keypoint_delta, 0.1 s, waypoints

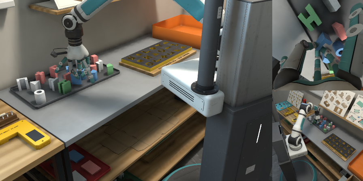R -271 563 1181, 0 100 -1, 52 0 86, 10, tips 0 -13 146, 107 -35 134, 8 10 147, -8 10 147, -107 -35 134. Base. Camera 1410, -1 48 88, 100 2 0

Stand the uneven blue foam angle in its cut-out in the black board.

R500471499506501510495500494t500502498i499501502m498498499r502498499l501501502 B500500500
